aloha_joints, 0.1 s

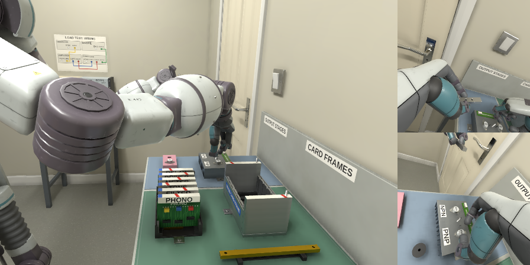R joints 66 21 -70 81 62 -61 0, 729 71 71, -7 -6 -100, 59 80 -9, 14, tips 24 34 134, 26 82 135, 9 54 93. L joints 23 21 12 101 57 -70 30, 714 303 184, 21 -79 -58, -97 -26 1, 1, tips 22 -42 153, 24 -70 155, 8 -56 78. Torso joints 569. Base. Camera 531 -760 407, 14 95 -28, 99 -14 4
[0.398, 0.372, 0.208, 1.758, 1.000, -1.216, 0.531, 0.01, 0.022, -0.042, 0.153, 0.024, -0.070, 0.155, 0.008, -0.056, 0.078, 1.159, 0.375, -1.213, 1.405, 1.090, -1.070, -0.006, 0.12, 0.024, 0.034, 0.134, 0.026, 0.082, 0.135, 0.009, 0.054, 0.093, 0.569, 0.000, 0.000, 0.000]

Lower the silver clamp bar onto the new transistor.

[0.399, 0.372, 0.206, 1.755, 1.002, -1.217, 0.527, 0.00, 0.023, -0.053, 0.150, 0.026, -0.060, 0.151, 0.008, -0.056, 0.078, 1.169, 0.396, -1.199, 1.433, 1.208, -1.089, -0.194, 0.11, 0.024, 0.034, 0.134, 0.026, 0.082, 0.135, 0.009, 0.054, 0.093, 0.569, 0.000, 0.000, 0.000]
